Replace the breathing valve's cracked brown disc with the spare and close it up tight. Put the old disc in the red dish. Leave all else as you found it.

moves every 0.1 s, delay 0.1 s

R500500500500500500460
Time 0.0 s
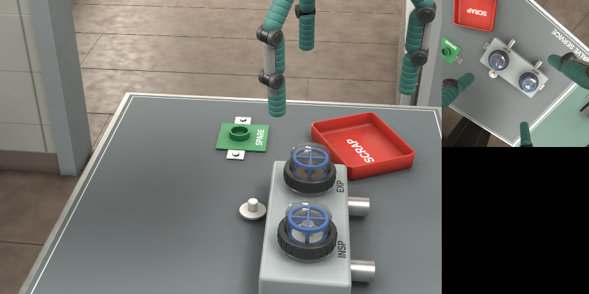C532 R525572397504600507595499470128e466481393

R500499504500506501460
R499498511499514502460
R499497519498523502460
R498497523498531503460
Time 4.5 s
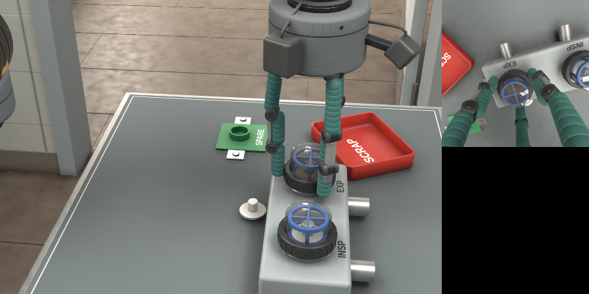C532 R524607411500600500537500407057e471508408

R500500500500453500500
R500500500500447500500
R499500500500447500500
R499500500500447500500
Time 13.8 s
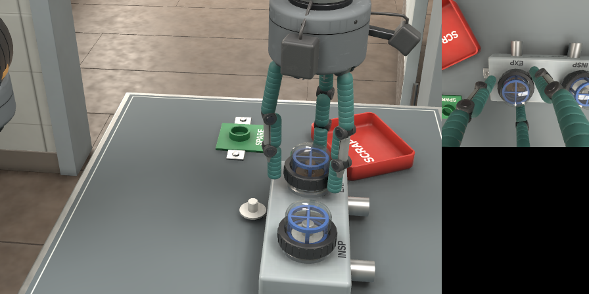C532 R524606412500600501553501415065e470507407

R500500500499517500500
R500500501499506500500
hold
hold
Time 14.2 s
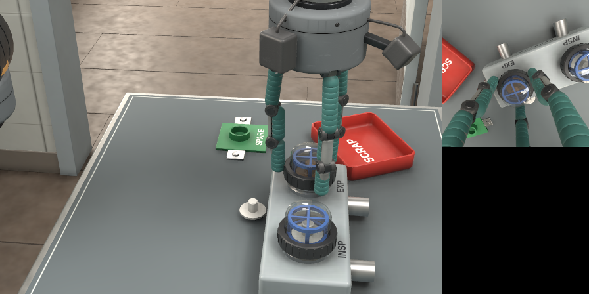C532 R524606412500600500524500403058e470508408

R500501500500487500500
R500501500500474500500
R500500500500460500500
R500500500500450500500
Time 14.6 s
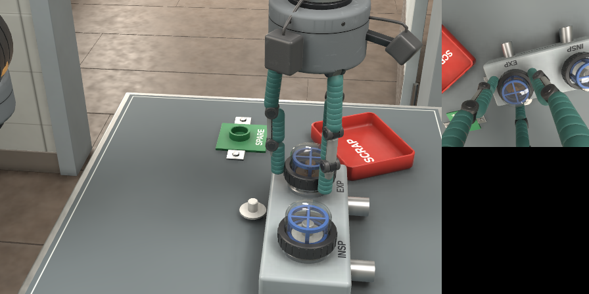C532 R524606412500600500548500412057e470507407

R500500500500445500500
R500500500500444500500
R500500500500444500500
R500500500500444500500
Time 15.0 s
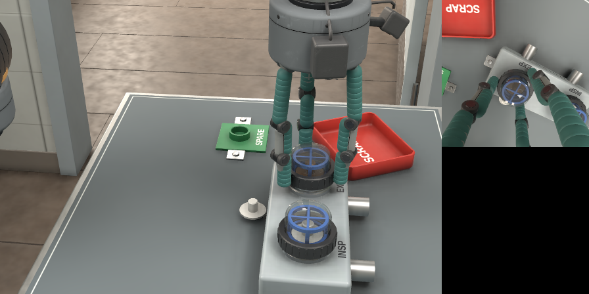C532 R524606412500600500593500464057e471507405

R500500500499444500500
R500500500499444500500
R500500500500445500500
R500500500500444500500
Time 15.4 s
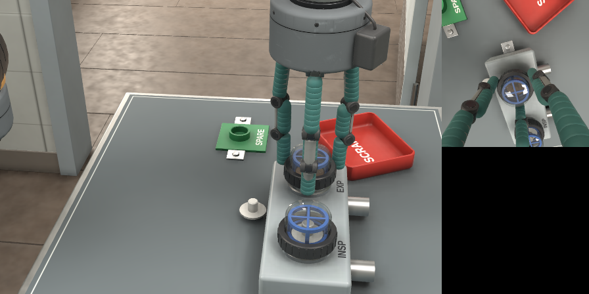C532 R524606411500600500589500545057e471507403

R500500500500444500500
R500500500500444500500
R500500500500444499500
R500500500500444499500
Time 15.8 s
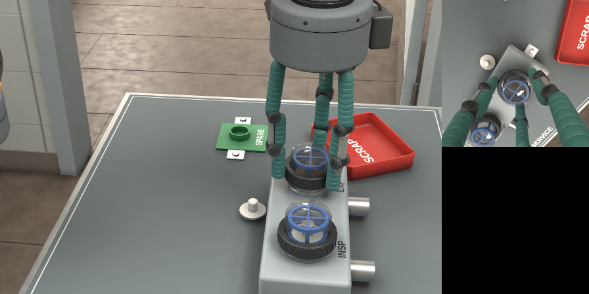C532 R524606411499600500528500596057e472508401

R500500500500444499500
R500500500500445500500
R500500500500444499500
R500499500500445499500
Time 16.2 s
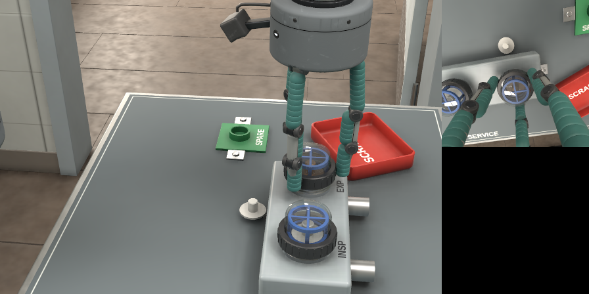C532 R524605411500600500440500580057e472508398

R500499500500445500500
R500499500500444500500
R499498500500444500500
R499498500500444500500
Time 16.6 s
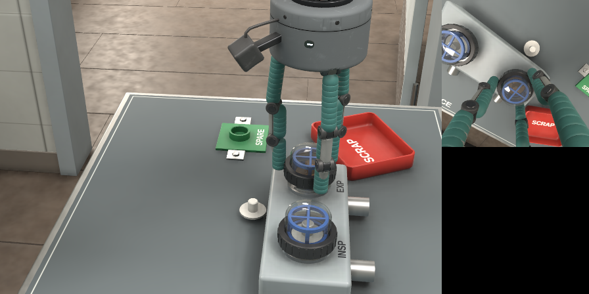C532 R524605411500600500400500510057e472509397

R499498500500444500500
R499498500500446500500
R499498500500458500500
R500499500500473500500
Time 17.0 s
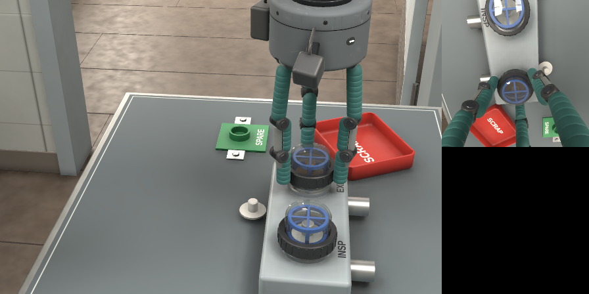C532 R524605411500600500423500436057e471509395

R501501500500486500500
hold
R500500500
hold
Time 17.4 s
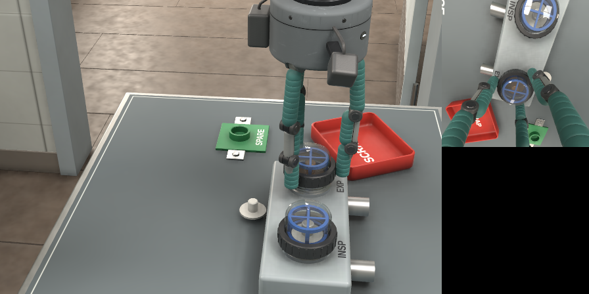C532 R524605411500600500436500423057e472510395

hold
R500501500
R500502500500500500510
R500501500500500500509
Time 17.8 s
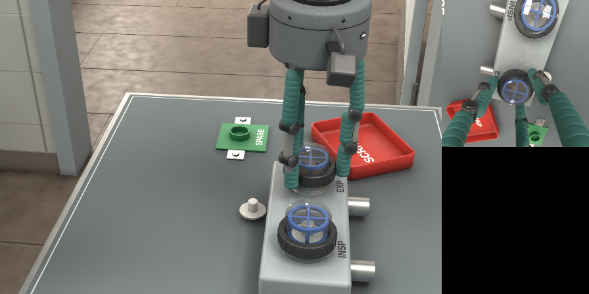C532 R524605412500600500436500423058e472510395

hold
hold
R500499500
R500494500500503500500
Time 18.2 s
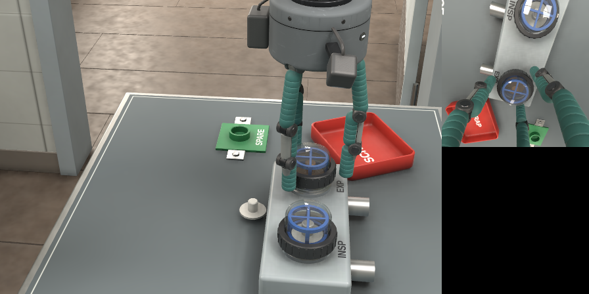C532 R524605412500600500436500423066e472510395

R500488500500505500500
R500490500500505500500
R500497500500505500500
hold
